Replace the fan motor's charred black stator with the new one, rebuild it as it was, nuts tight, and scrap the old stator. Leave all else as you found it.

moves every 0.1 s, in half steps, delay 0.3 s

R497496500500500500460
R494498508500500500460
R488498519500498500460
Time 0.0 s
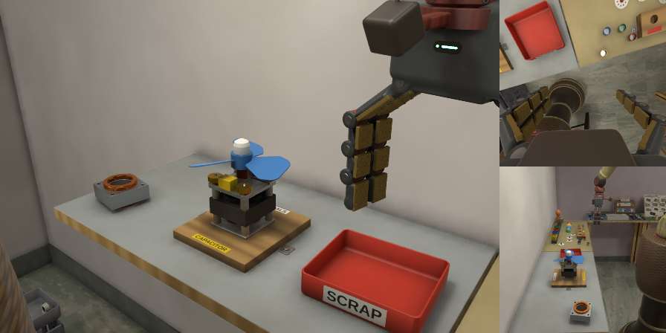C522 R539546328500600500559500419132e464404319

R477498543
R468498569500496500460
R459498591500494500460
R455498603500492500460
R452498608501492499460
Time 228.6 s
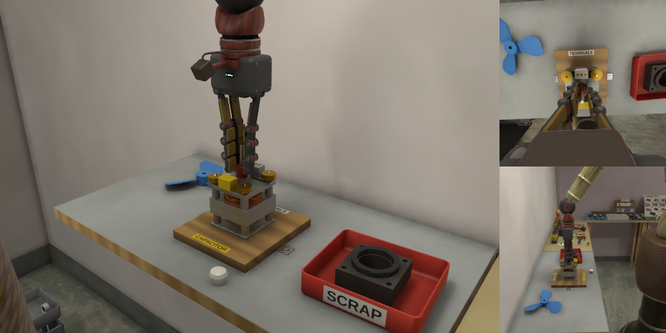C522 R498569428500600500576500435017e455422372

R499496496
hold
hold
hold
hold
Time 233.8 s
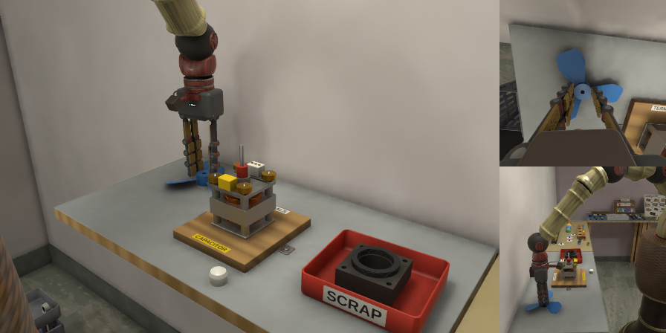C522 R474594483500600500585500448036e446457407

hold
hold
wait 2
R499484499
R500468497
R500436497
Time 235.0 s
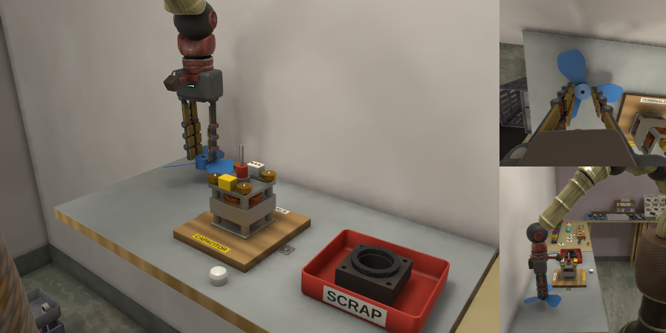C522 R475582483500600501585500448035e445450404

R529410428499498501500
R534422412497498500500
R539438400497496500500
R543450396
R542464392499498501500
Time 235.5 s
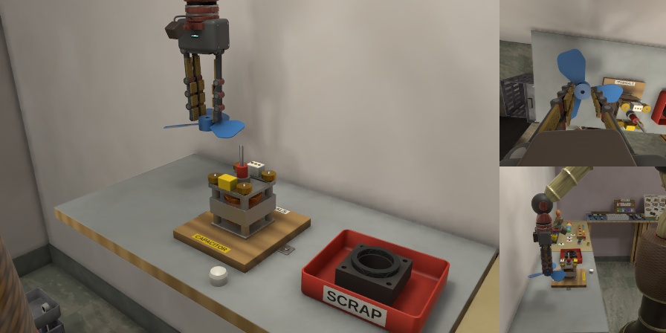C522 R480557471500600501586501449035e445430391

R544472390500498500500
R545478389499496499500
R544486393
R536502411497498500500
R524518435
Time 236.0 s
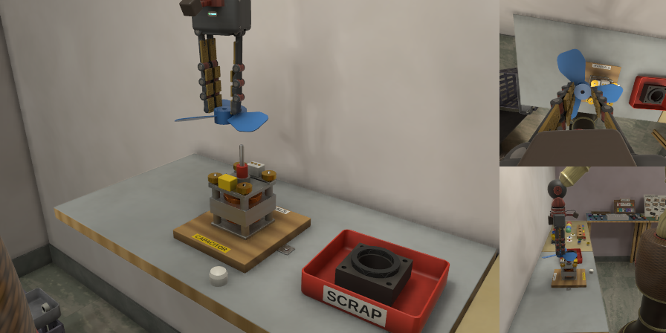C522 R491547445500600501587501451035e447415374

R513526464
R505522487
R500510497
hold
hold
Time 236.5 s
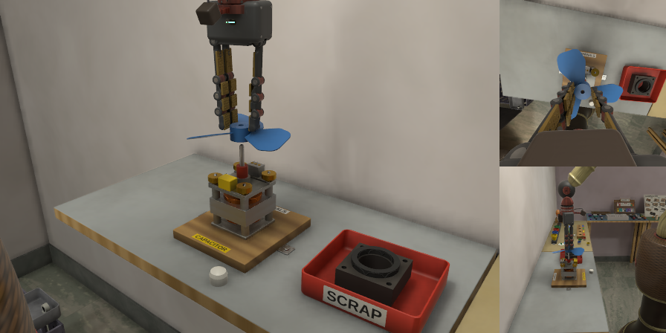C522 R497550429500600500588500452035e450412365

hold
hold
hold
R500498497
R500500497
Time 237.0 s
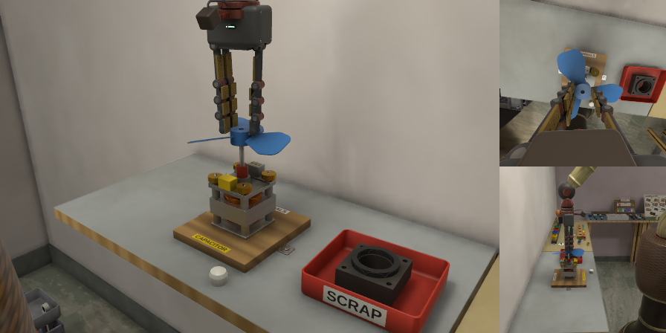C522 R497551429500600500588500452035e450412365

R499502496
R499504496
R500506497
R500504497
hold
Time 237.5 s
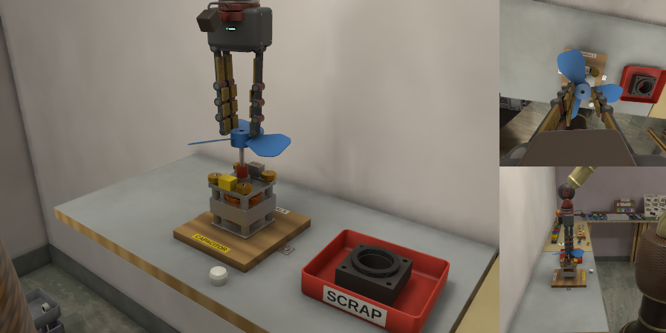C522 R497552429500600500588500452035e450413365

hold
R499506496
R499514496
R497524494
R497534494
R497536494
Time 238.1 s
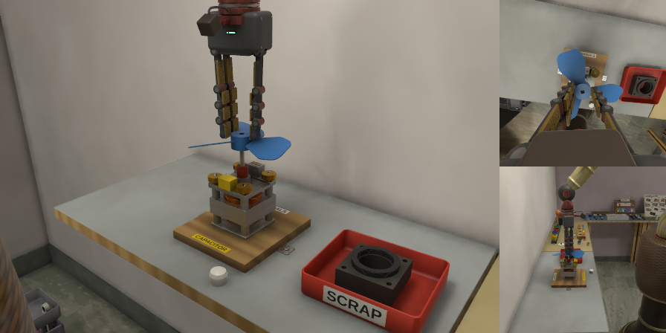C522 R498553429500600500588500452035e451413366

R497534494
R497530494
R497526494
R497522494
R497520494
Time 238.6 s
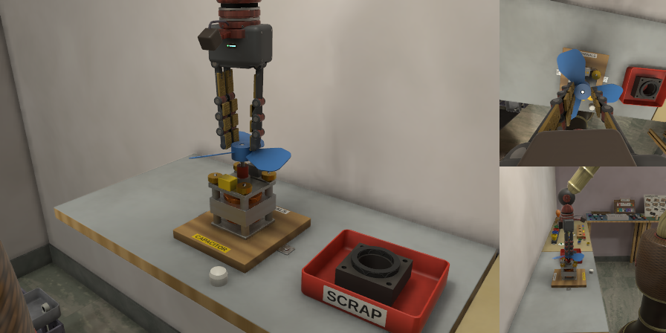C522 R498559429500600500588500452035e452416368

R497516494
hold
hold
R496516493
R496520493
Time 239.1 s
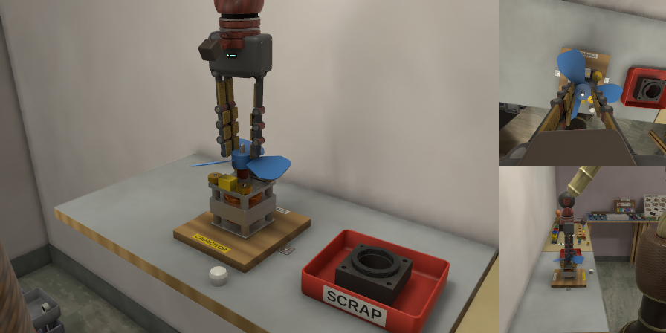C522 R498562429500600500588500452035e453418369

R496524493
R496530493
R500496497500500500500
hold
hold
hold
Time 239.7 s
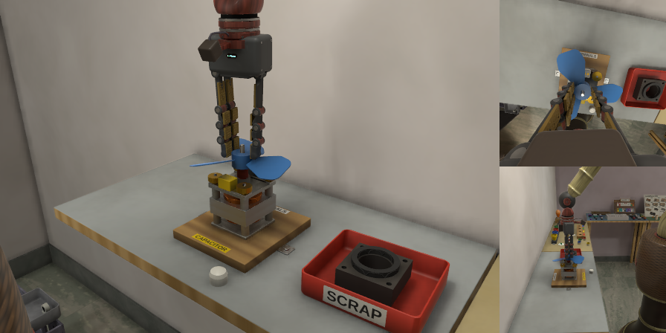C522 R498562429501600501588500452035e454418370

hold
hold
R499498496500500500511
hold
hold
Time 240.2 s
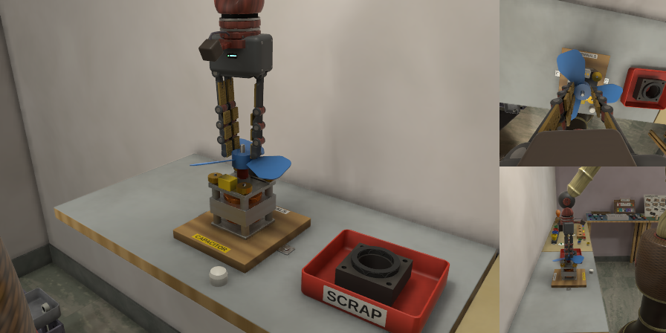C522 R498562429501600500588500452035e453418369

hold
hold
hold
hold
hold
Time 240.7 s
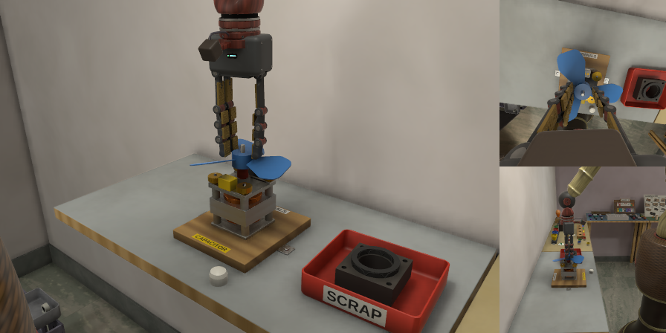C522 R498562429501600500588500452046e453417369

R500486497
R499472493500500500492
R495450480500504500494
R489442461500506500500
R482458433500512500500
R475488407500514500500
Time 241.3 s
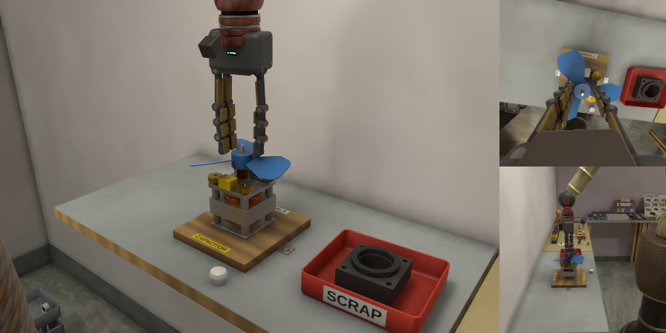C522 R498560429501600500588500452046e452416368

R474520394500516500500
R477540400500516500500
R477564413499516501500
R481580428499512501500
R484596444499510501500
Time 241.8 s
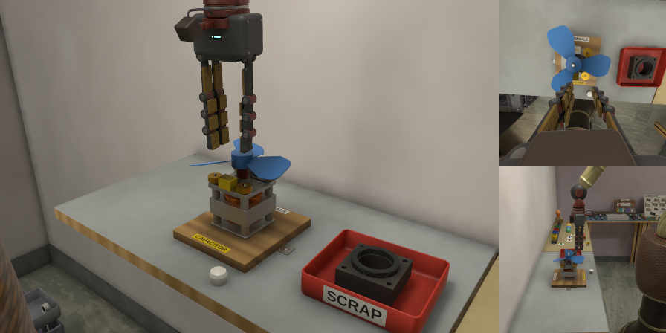C522 R493554411501600501583500444040e447408356

R491602460500506500500
R494600473500504500500
R497588484
R498564491
R497538494
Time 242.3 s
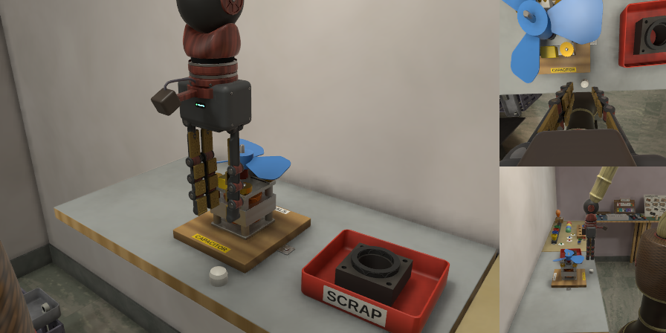C522 R489575395500600500577500436040e453415357

R500514497
hold
R500498497
hold
hold
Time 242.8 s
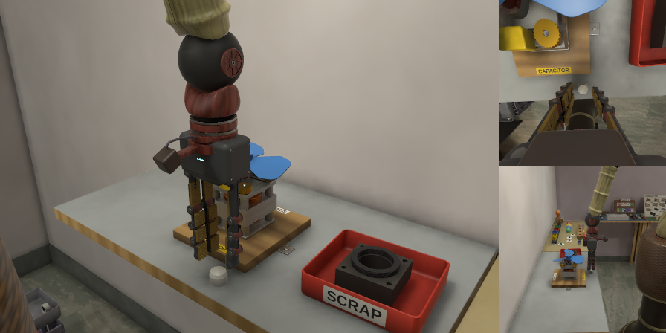C522 R489590393500600500576500435040e460425363

R499506499
R500518497
R500530497
R501532499
R500528497
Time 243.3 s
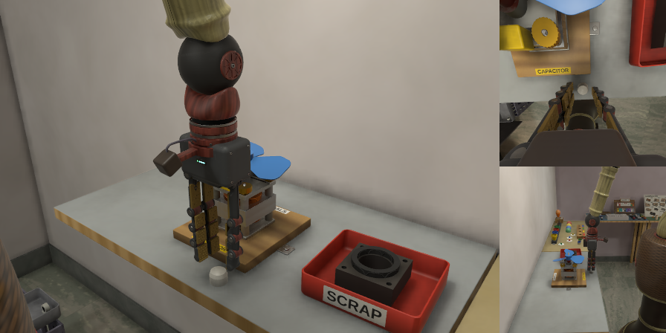C522 R489592393500600500576500435040e460426363

R500520497
R500510497
hold
hold
R499496499501500499460
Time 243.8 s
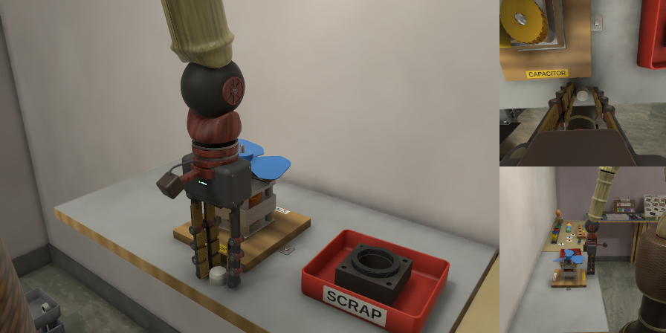C522 R490599393500600500576500435040e464432366

hold
hold
R500498497
hold
hold
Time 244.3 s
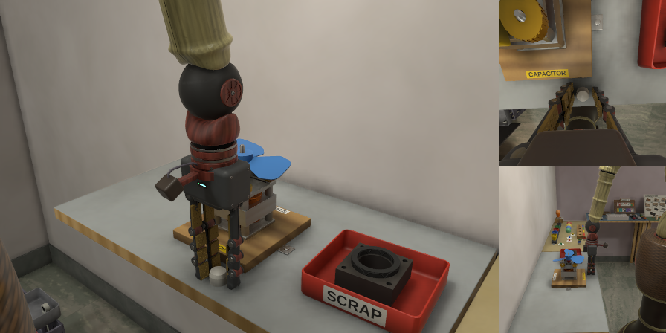C522 R489599393501600501576500435039e464432366

hold
hold
hold
hold
R500486497
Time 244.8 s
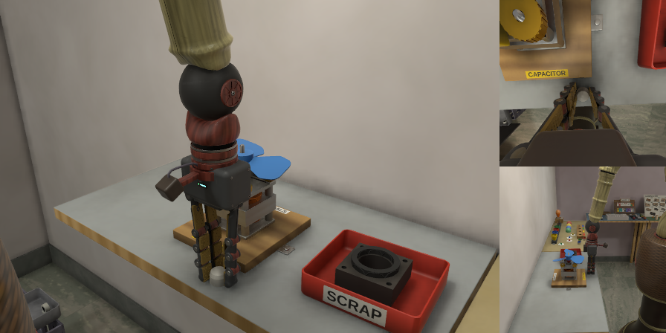C522 R489599393501600501576500435027e464432366

R500472497
R499446499
R499424499
R501402504
R502394509499500501500
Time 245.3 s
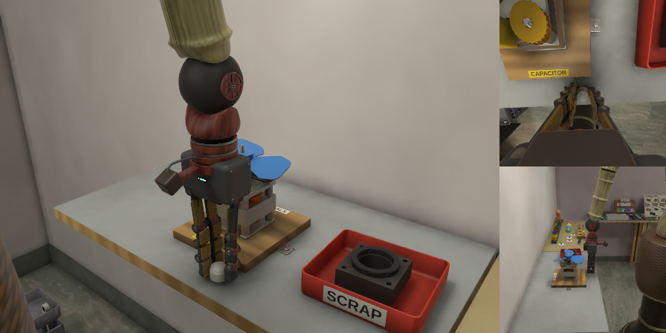C522 R490596393501600501576500435027e463430365

R506392522
R510396532
R515404549
R518416565
R523434582
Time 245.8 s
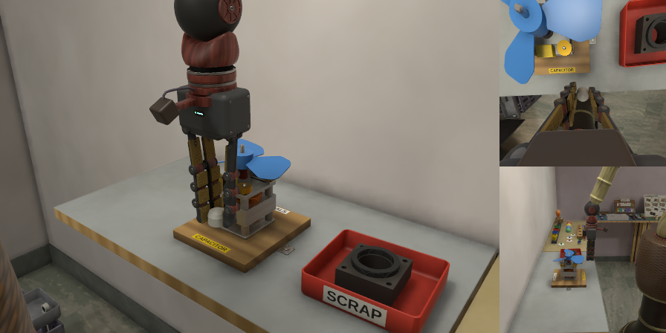C522 R490572396501600501576500435027e453415357

R525450590
R525466596
R524474592
R519488575
R514500552
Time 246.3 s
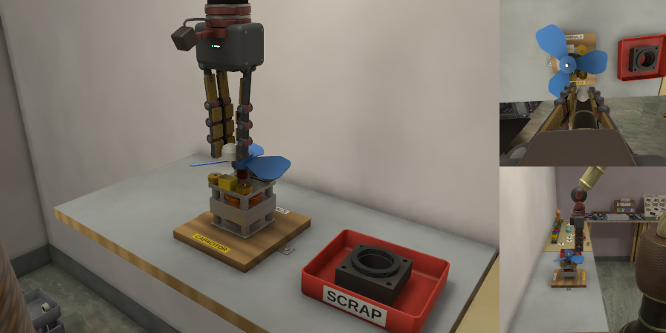C522 R495555415500600500576500435027e449409358

R507510526
R503512506
hold
R499500496
hold
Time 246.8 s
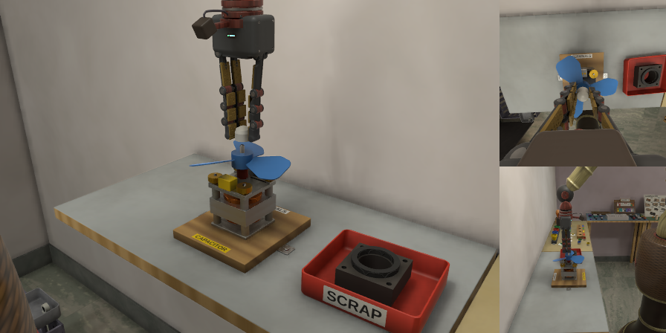C522 R499555430500600500576500435027e452414367

hold
hold
hold
hold
hold
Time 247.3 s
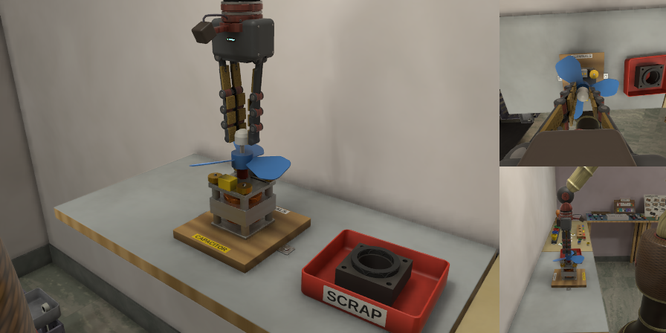C522 R499556430500600501576500435026e452415367

R499498496
R497498494
R496500493
hold
R499500496
R500502497
R500504497
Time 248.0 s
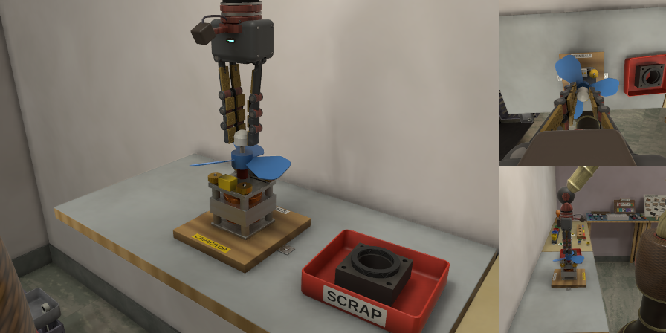C522 R498556429500600501576500435026e452415367

R500504497
R500502497
hold
hold
hold
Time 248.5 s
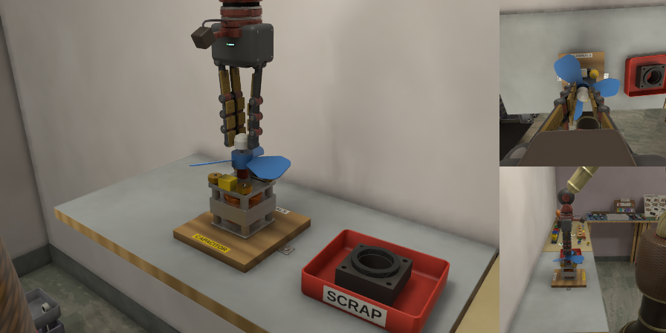C522 R498558429500600501576500435026e452416368

R497502497
R497508497
R499514496
R499514496
R497516494
R497518494
R497520494
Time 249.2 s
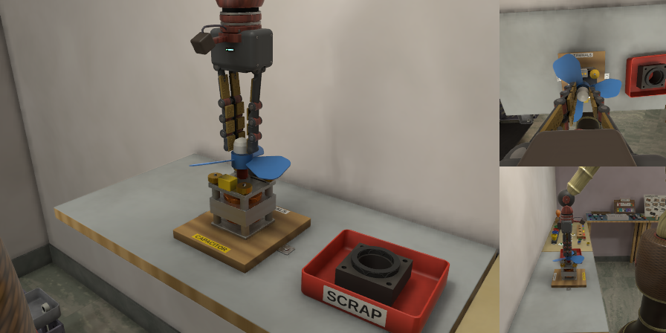C522 R498560429500600501576500435026e453417369

hold
hold
R497512494
R497506494
R499498496
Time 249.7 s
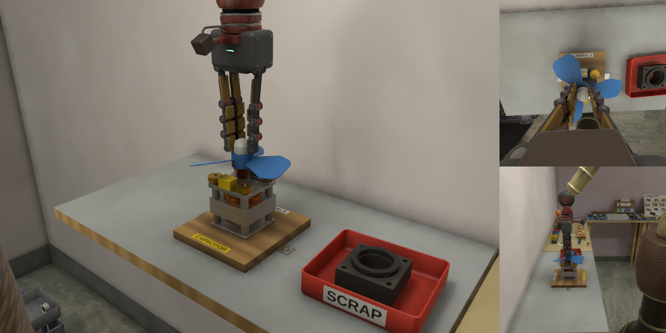C522 R498560429500600501576500435026e453417369

R499492496
R499490496
hold
hold
R499496496
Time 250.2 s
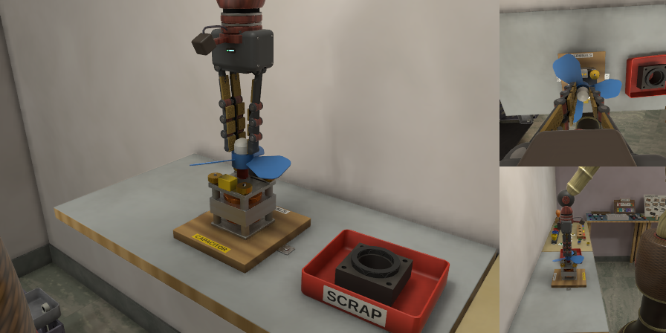C522 R498560430500600501576500435026e453417369

hold
hold
hold
hold
hold
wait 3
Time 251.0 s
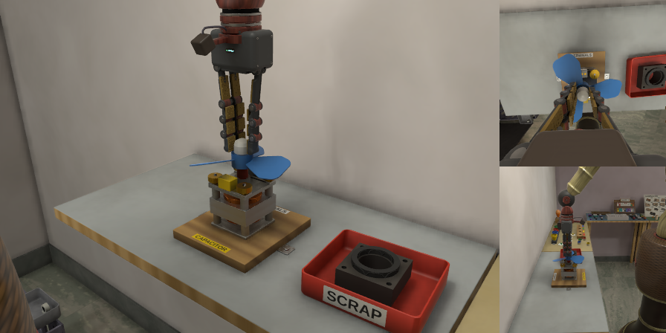C522 R498560429501600501576500435026e453417368

R500496497500500500513
hold
hold
hold
hold
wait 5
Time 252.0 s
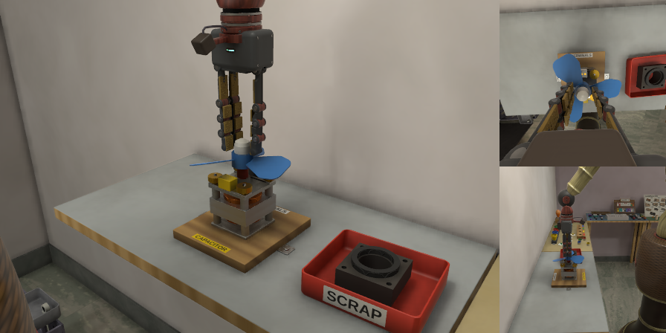C522 R498560429500600501576500435040e453417369

R499480496
R499462496500500500530
R497440497
R492430491
R481418476
R469412460
R460414450
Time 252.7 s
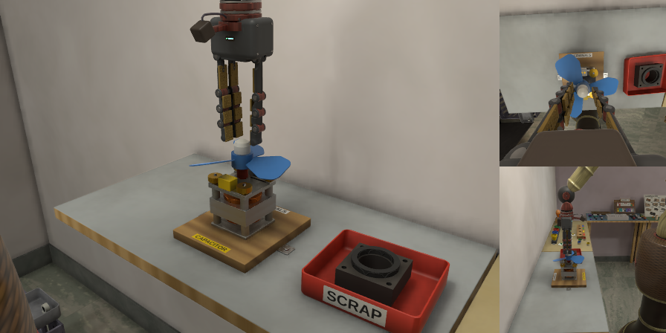C522 R498554429501600501576500435040e451414366

R457422447
R467444457
R477464472
R491484487
hold
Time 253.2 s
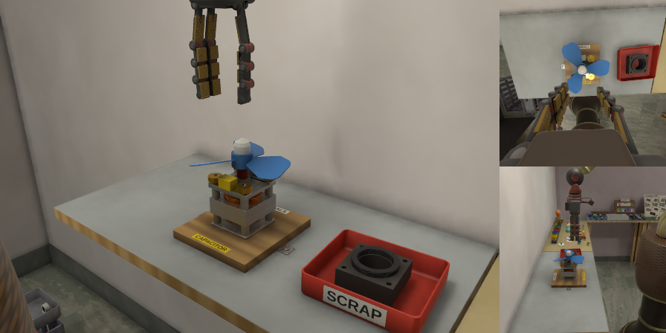C522 R491534420501600501576500435066e440401352

hold
hold
hold
hold
hold
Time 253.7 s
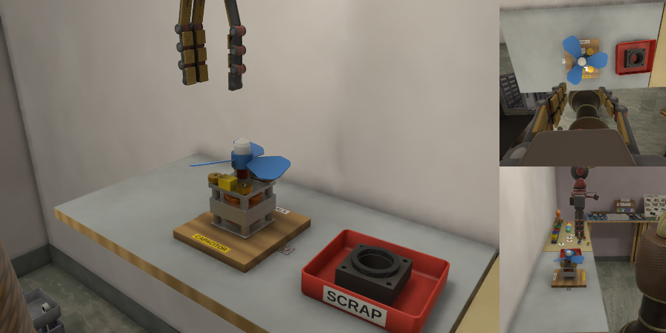C522 R488530417500600501576500435070e437399348

hold
hold
hold
R499496496
hold
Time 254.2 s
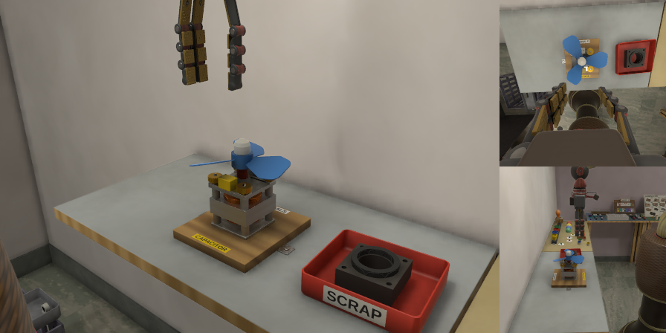C522 R488529417500600500576500435070e437399348

hold
hold
hold
hold
hold
hold
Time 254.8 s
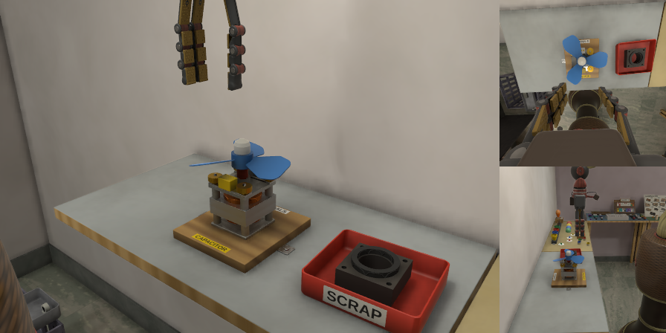C522 R488529417500600501576500435070e437398348

hold
hold
hold
hold
hold
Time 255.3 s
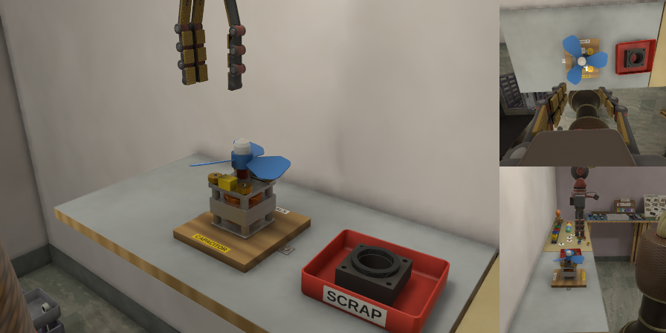C522 R488529417500600500576500435070e437398348

done
